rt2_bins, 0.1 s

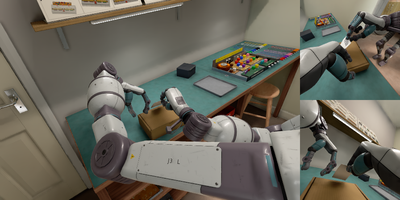R 701 108 971, 84 -11 -54, 49 -29 82, 0, tips 22 49 152, 25 66 154, 9 56 80. L 759 219 923, -37 13 -92, 14 99 9, 42, tips 21 -27 153, 30 -89 155, 6 -90 154. Base. Camera 159 499 1431, 72 -42 -56, -57 -82 -11

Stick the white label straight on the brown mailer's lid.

0 128 128 127 128 128 128 254 128 128 128 128 128 128 128 128 128 128 128 128 128 128 128 164 128 128 128 128 128 128 128 128 128 128 128 128
